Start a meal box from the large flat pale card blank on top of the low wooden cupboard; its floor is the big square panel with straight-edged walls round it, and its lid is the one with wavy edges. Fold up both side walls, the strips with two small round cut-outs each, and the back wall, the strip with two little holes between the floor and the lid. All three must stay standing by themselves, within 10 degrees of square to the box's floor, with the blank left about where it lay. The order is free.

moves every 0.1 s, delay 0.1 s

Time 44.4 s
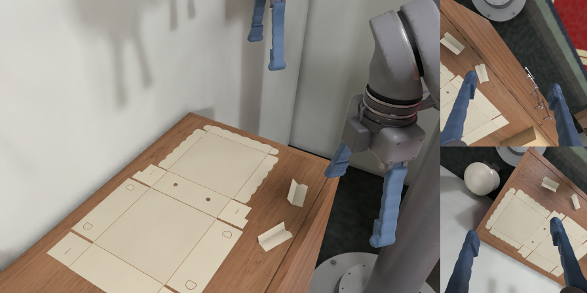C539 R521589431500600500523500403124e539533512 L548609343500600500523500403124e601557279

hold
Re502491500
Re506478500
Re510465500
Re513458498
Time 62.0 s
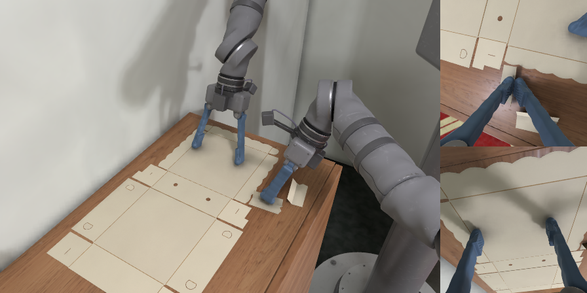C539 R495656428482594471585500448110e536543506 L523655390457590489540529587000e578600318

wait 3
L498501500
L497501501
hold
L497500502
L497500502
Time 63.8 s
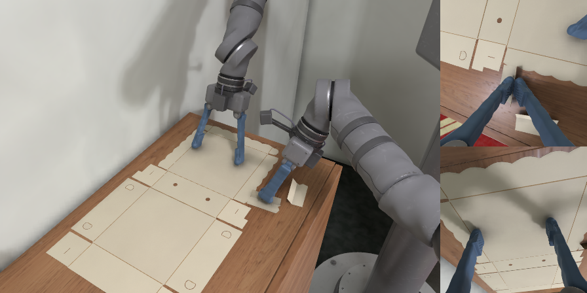C539 R495656428482594471585500448110e536543506 L522655390457590489540529587000e578600319

L498500501
L498499501
R501510500 L498496501
L497494501
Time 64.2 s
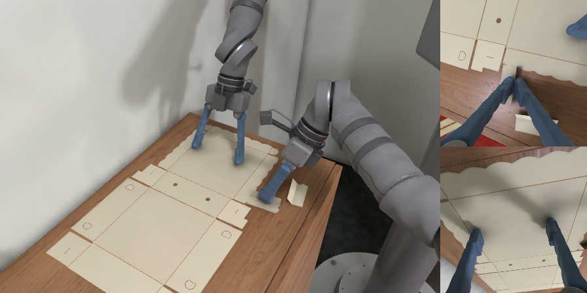C539 R495656428482594471585500448110e536543506 L522655390457590490540529587000e578600318

L496491501
L495490502
L494489503
L492489504
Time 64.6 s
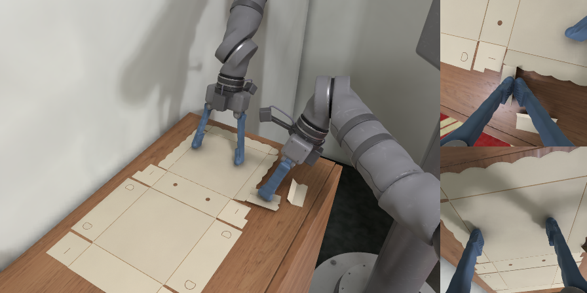C539 R495656428482594471585500448110e536543506 L522652391457590490541529587000e577598319

L490490506
L487492507
L486495507
L486498508
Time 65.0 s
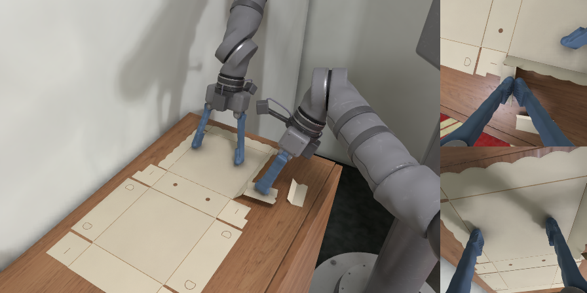C539 R495656428482594471585500448110e536543506 L519649392457590490540529587000e574596321

L487501508
L487503507
L494504499
L504502486
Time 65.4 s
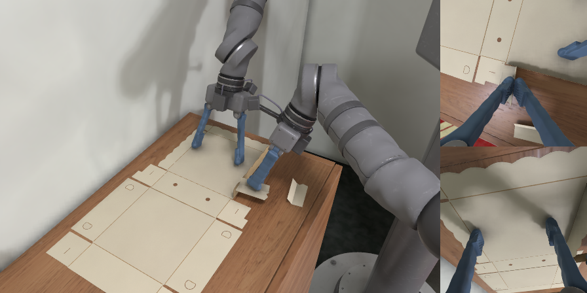C539 R495656428482594471585500448110e536543506 L515649395457590490540529587000e573596323

L511501469501500500500
L511499455502500500500
L506499446
L499499442502500500500e531494454
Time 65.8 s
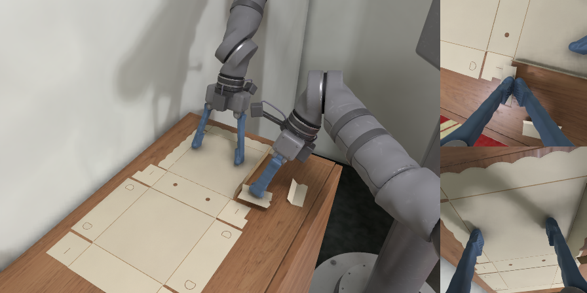C539 R495656428482594471585500448110e536543506 L517649385457590491540528587000e579595312

L493501442e531494458
L488503442501500500500e530494462
L488507449501500500500
L489511460
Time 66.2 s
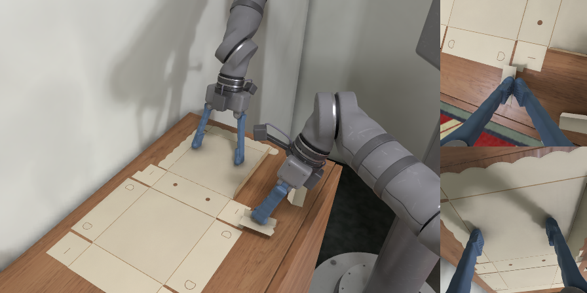C539 R495656428482594471585500448110e536543506 L516649367457590493540526588000e589593299

L492511474
L495508486
hold
hold
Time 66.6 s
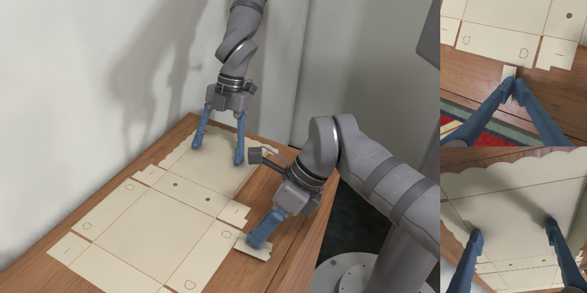C539 R495656428482594471585500448110e536543506 L513652358457590493541526588000e592593296

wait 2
L500501500
L500502501499499499500
L499503501498499499500
L499503501
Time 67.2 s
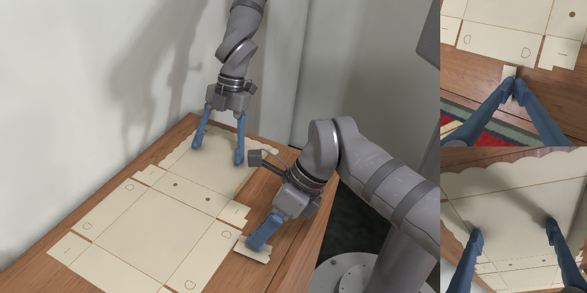C539 R495656428482594471585500448110e536543506 L513653358457590493540526588000e592594297

L499503501
L499503501499500500500
L499504500
L499504500
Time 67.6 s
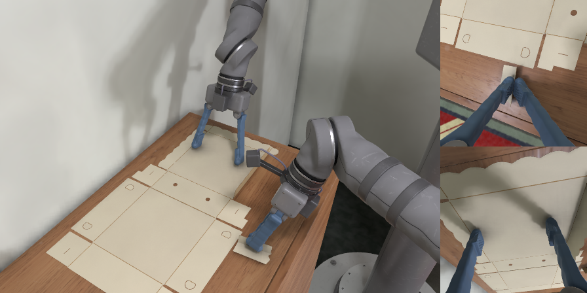C539 R495656428482594471585500448110e536543506 L513654358457590491540528587000e591594298

L499504500
L500504500
L500504500
L500504500
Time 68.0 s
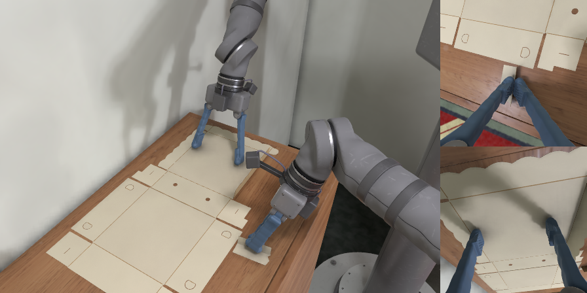C539 R495656428482594471585500448110e536543506 L513655359457590491540528587000e591594298

L500504499
L499505499
L499506499
L499501500
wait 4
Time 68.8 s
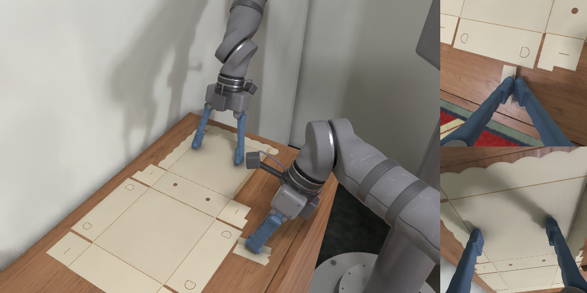C539 R495656428482594471585500448110e536543506 L513655359457590491540528587000e591594298

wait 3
L498501500499501499500
L497501500
L496501501
L496501501500500500500
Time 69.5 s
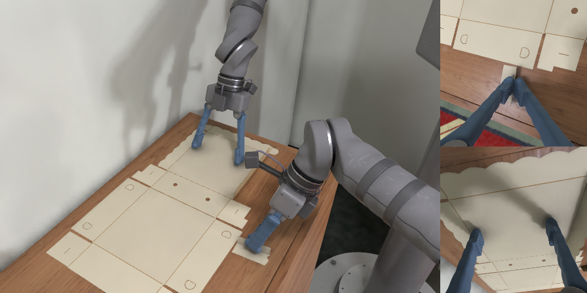C539 R495656428482594471585500448110e536543506 L513655359458590491541528587000e590594298

L496501501
L500501500500500500500
hold
hold
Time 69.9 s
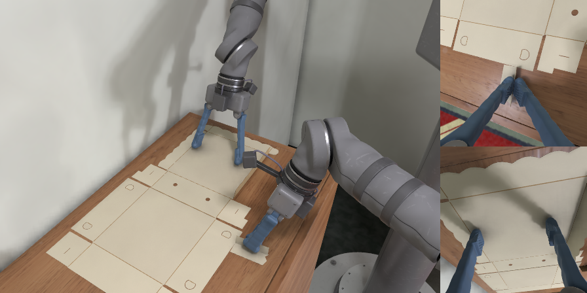C539 R495656428482594471585500448110e536543506 L512655359458590490541528587000e590594299

hold
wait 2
L498501500
L497501500
L497499500501499500500
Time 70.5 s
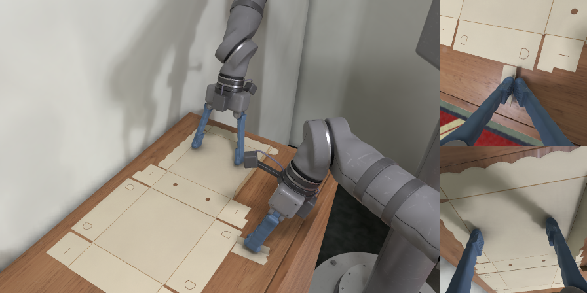C539 R495656428482594471585500448110e536543506 L512655359458590490541528587000e590594299

L497497500
L498492501500498500500
L497488502500497500500
L495484504500495500500
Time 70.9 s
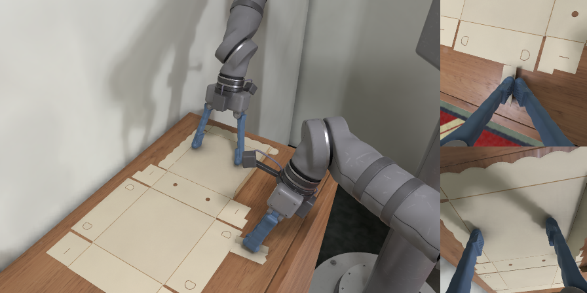C539 R495656428482594471585500448110e536543506 L512654359458590490540528588000e589594299

L493482505500494500500
L491480507
L489480507
L487480508
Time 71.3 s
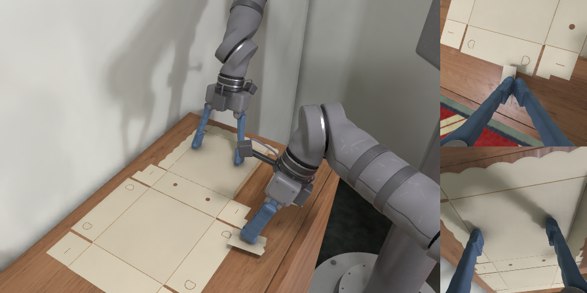C539 R495656428482594471585500448110e536543506 L510648361458590488535528589000e585591301

L485483509500499500500
L483485510
L483488510
L483491510
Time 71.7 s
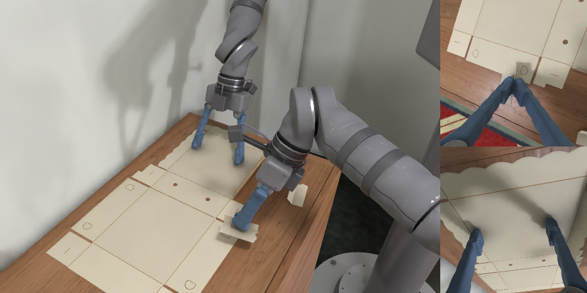C539 R495656428482594471585500448110e536543506 L505642364458590488534528590000e581588305

L485495509
L489498507
L495499503
L503498495500501501500
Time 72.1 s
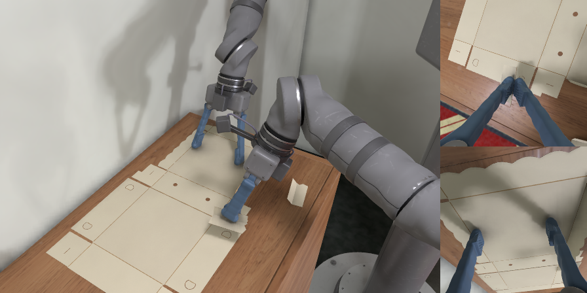C539 R495656428482594471585500448110e536543506 L501640366459590488534528590000e578588308

R501508500500500500490 L509497486501502501500
R504497500500500500490 L509493476501503500500
R509484499500500500490 L504489471502504500500
R520473498503500499490 L496486469502504500500
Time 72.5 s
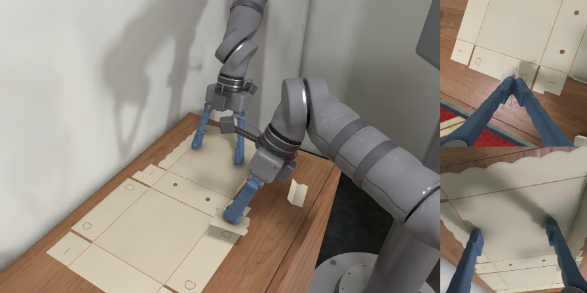C539 R496655428482594471585500448101e536542507 L503639362457590489536528589000e582586302

R530465496505500497460 L491484470502504500500
R541470495508500495460 L488486474
R548478495509500494460 L489489480501502500500
R553489494509500494500 L493493489
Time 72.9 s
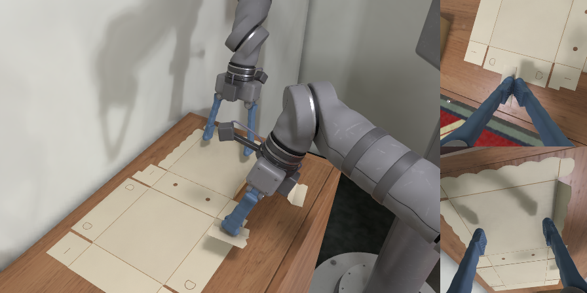C539 R505646427485596476585500447097e537532505 L500634353457590493539526588000e586583297

R553497494509500494460
R545504495508500495469
R534508497507500496500
R520508498504499497500
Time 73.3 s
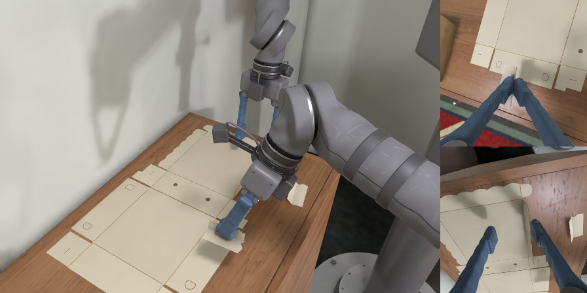C539 R521645425490598485585500447060e536528499 L499633350457590493540526588000e586583296

L500500500
hold
hold
hold
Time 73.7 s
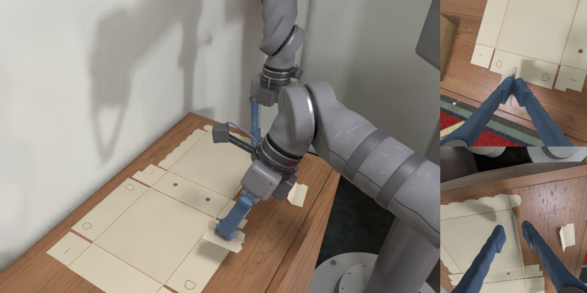C539 R525646425492599488585500448030e536529497 L499633350457590493540526588000e586583296

hold
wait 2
R487496502498500501540 L508504505
R474492503497501502540 L517508510499501500500
R460489505495501503540 L526518514498501500500
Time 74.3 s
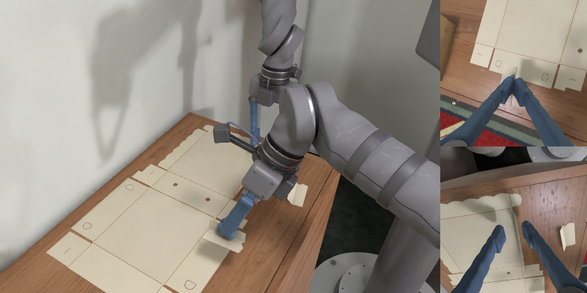C539 R522645425492599486585500448030e536529499 L501634352457590493540526588000e586583296

R453490506494501504540 L529527515
R448495506493500505540 L528535515498500499500
R448501506492500505540 L526539514498500499500
R453514506492500505540 L519536511
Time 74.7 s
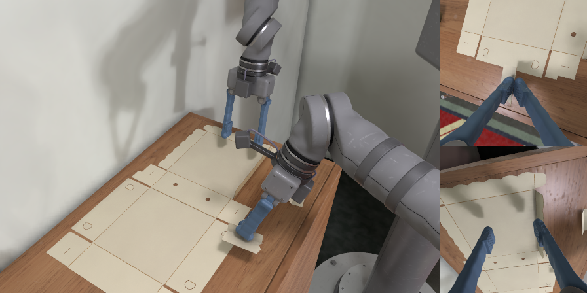C539 R506643427488597480585500447070e537532504 L510644356457590491540528587000e589588296

R460524505492500505500e497524506 L513530507499501500500
R473530504494500505500 L506519504
R484528502495500504500
R493522501 L501503500
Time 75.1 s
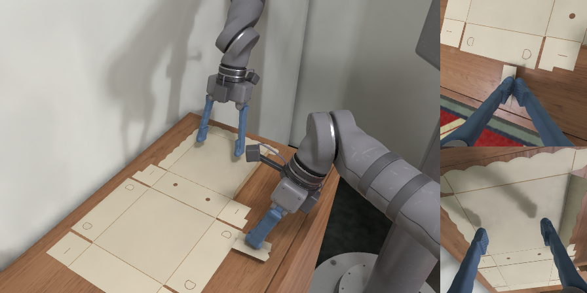C539 R496651428483595472585500448110e536539506 L513651358457590491541529587000e591592297

R497517500
R499513500
R500511500 L500500500
R500508500
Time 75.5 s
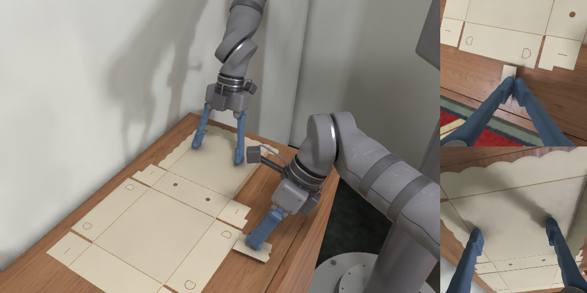C539 R495656428482594471585500447110e535542506 L513651358457590491541528587000e591592297

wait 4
R500508500
R500509500
hold
hold
hold
L499503500500499500500
L499505501
L499507501
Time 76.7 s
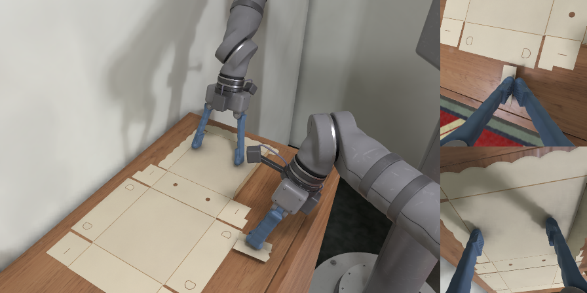C539 R495656428482594471585500447110e535542506 L513652358457590491541529587000e591593297

L499507501e502507503
L499506500
L499504500
L500504500
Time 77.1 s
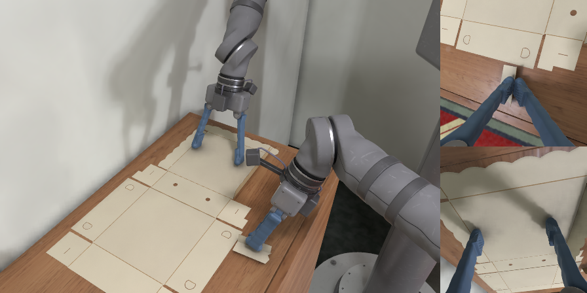C539 R495656428482594471585500447110e535542506 L513654358457590490540528587000e591594298

L500504500
L500504500
L499504500
L499504500
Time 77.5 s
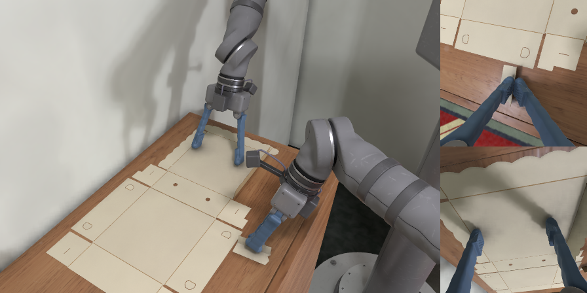C539 R495656428482594471585500447110e535542506 L513655358457590490540529587000e591595298

L499504500
L499500500
hold
hold
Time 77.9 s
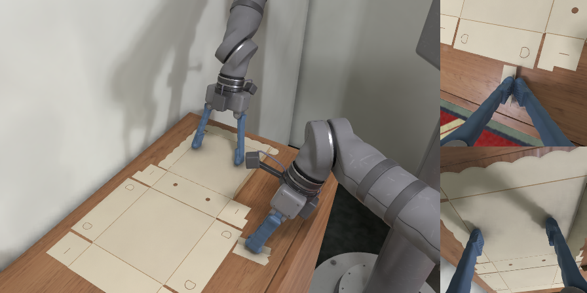C539 R495656428482594471585500447110e535542506 L513655359457590490540529587000e591595298

L500500499
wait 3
R500510500 L499501500
L498501501500500499500
L497501502
